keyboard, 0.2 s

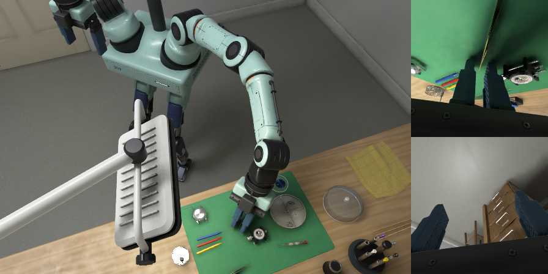R -324 558 691, 0 100 0, 90 0 -43, 94. L 88 807 279, -27 87 -42, 84 0 -55, 16. Camera 828, 0 82 57, 100 0 0

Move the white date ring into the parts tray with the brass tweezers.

L> f2 s1 x3
